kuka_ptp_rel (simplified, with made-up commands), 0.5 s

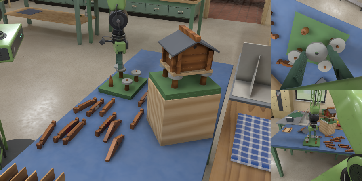R joints 11 46 129 0 5 -10, 666 -114 114, 0 0 -100, 0 100 0, 51. Torso joints 782. Base. Camera 475 -1345 676, 19 85 -49, 98 -21 2

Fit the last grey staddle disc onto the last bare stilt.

PTP_REL {A1 3.30, A2 0.71, A3 4.40, A4 -2.41, A5 -5.12, A6 -0.89}
GRIP(42.3)
